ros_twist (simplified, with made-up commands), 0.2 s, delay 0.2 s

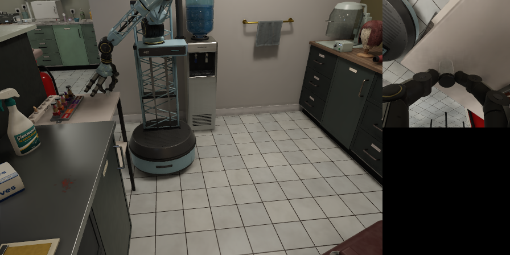R 456 -305 906, -11 -17 -98, 70 -71 4, 23, tips 0 -24 176, 30 124 157, 0 23 179, -30 125 157. Base. Camera 2019 52 1486, -86 9 -50, 12 99 -2

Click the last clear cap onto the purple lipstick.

twist: {linear: {x: 0.008, y: -0.021, z: 0.043}, angular: {x: 0.00, y: 0.00, z: 0.00}}
gripper: {position: 0.005}
thumb: {thumb_x: 0.000, thumb_y: 0.018, thumb_z: -0.011}
index: {index_x: 0.000, index_y: -0.020, index_z: 0.016}
middle: {middle_x: 0.000, middle_y: -0.022, middle_z: -0.011}
ring: {ring_x: 0.000, ring_y: -0.018, ring_z: 0.014}
cmd_vel: {linear: {x: 0.000, y: 0.000}, angular: {z: 0.00}}
